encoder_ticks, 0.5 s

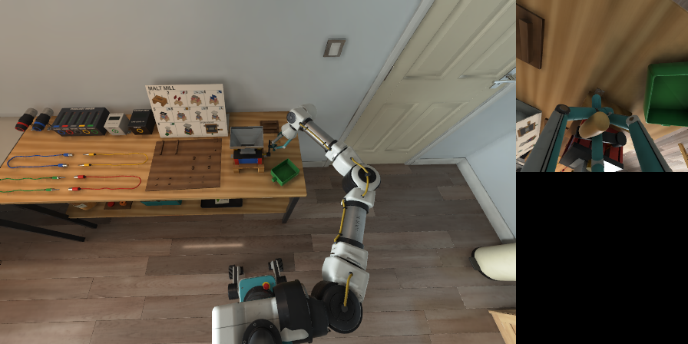R joints 99 35 -91 66 111 -75 -145, 762 -175 81, 5 42 -90, -99 12 0, 32, tips 0 16 188, -31 -2 186, 11 -17 187. Torso joints 253. Base. Camera 154 -11 978, 47 -6 -88, -13 -99 0
3169,2450,1018,2801,3313,1189,399,32,0,16,188,-31,-2,186,11,-17,187,253,0,0,2048

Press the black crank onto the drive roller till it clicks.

3144,2491,1042,2836,3338,1243,448,79,0,32,178,-48,-28,165,43,-25,167,253,0,0,2048
